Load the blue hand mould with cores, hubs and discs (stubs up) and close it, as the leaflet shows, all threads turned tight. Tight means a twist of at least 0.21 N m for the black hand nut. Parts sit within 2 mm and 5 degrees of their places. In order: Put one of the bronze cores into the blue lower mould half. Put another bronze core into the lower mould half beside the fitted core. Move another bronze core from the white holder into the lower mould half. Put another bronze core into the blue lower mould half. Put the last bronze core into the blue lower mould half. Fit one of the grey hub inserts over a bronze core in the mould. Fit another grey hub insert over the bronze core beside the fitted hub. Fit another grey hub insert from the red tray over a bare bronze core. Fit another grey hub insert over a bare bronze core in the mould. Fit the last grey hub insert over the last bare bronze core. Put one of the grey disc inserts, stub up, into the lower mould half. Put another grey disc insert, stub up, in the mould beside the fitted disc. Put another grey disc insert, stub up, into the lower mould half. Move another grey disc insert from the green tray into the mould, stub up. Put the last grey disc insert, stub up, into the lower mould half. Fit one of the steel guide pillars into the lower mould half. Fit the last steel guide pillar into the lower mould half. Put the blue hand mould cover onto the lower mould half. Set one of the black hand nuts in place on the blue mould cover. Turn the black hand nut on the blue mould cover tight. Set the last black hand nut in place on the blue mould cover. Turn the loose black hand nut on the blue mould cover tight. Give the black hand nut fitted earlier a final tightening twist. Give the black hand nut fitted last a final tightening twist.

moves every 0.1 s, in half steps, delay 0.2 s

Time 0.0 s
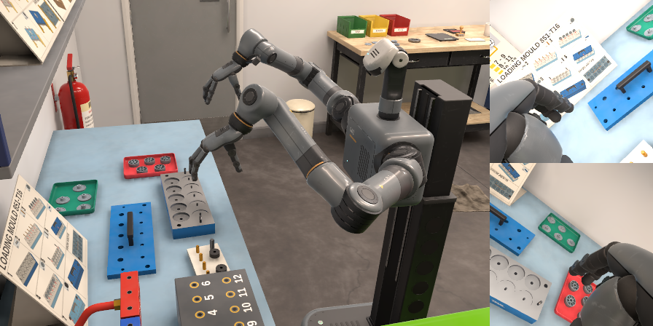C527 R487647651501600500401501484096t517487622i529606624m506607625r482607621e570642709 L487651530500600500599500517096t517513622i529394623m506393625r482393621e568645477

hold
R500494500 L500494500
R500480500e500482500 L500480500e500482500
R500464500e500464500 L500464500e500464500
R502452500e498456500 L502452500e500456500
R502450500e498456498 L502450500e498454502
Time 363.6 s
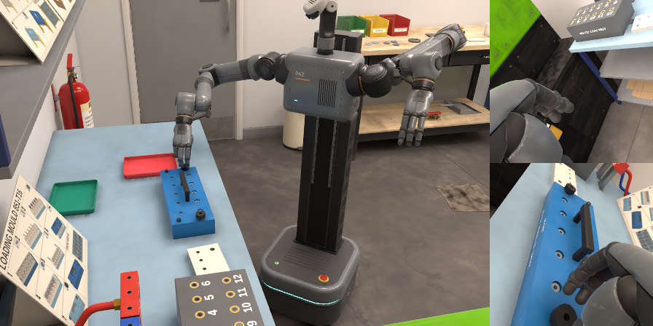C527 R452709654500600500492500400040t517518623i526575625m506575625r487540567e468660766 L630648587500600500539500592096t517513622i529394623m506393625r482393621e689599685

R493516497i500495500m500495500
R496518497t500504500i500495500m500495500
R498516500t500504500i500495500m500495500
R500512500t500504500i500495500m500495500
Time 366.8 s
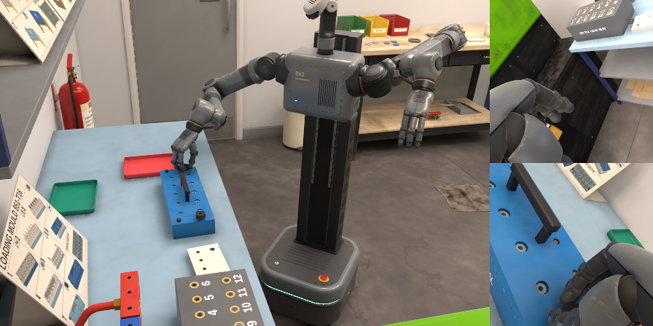C527 R451713652500600499431499427012t529535621i525561624m506565624r486543556e472675761 L630649587500600500539500592096t517513622i529394623m506393625r482393621e689599685

Rt497517493i499490496m500485493
Rt499506498i500497499m500495498
Rt501500500i500501500m500501500
Rt501500500i500501500m500501500
Rt500499500i500501500m500502500
Rt500498500i500501500m500502500
Rt497493501i501506500m500505500r500499502
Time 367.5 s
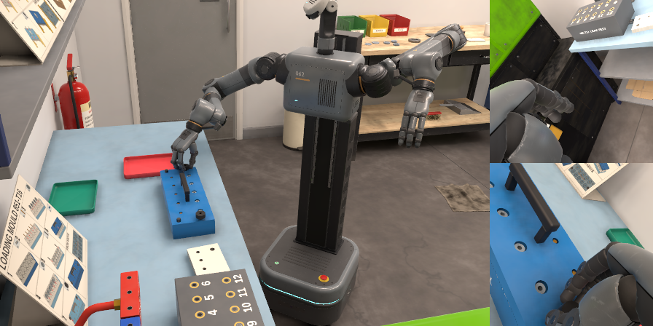C527 R451713653500600499431499428017t530533622i525563624m506568625r486543556e472676761 L630649587500600500539500592096t517513622i529394623m506393625r482393621e689599685

Rt493483502i501514500m500511500r500498506
Rt487475501i502522500m500515500r500497507
Rt490482501i502516500r500498506 L502500500
R502500498t494491500i501507500m500506500r500500505 L502500500
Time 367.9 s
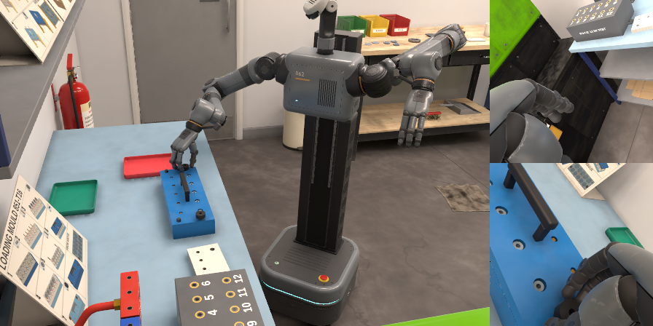C527 R450713653500600499430499428036t526522623i526573624m506576625r487541560e472675762 L630648587500600500539500592096t517513622i529394623m506393625r482393621e689599685

Rt498499500
Rr500500502
hold
hold
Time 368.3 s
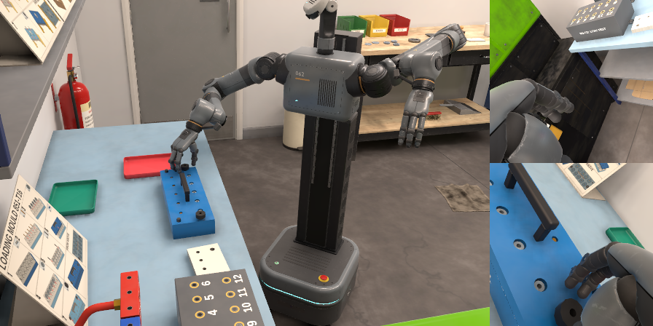C527 R451713653500600499431499428059t517509624i527585625m506584625r487540566e472675761 L630648587500600500539500592096t517513622i529394623m506393625r482393621e689599685

hold
R498498502
R498492502500502500500
R497484504500504500500 L498500500
R500476502502504500500
R500468500
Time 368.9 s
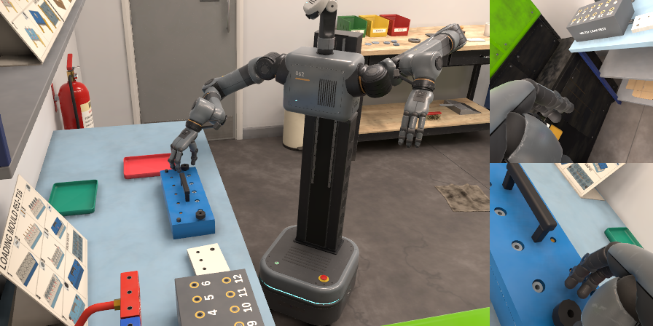C527 R450712653500600499430499429059t517509624i527585625m506584625r487540566e472675761 L631648587500600500539500592096t517513622i529394623m506393625r482393621e689599685

R500454500
R504440503
R507424507
R510414510
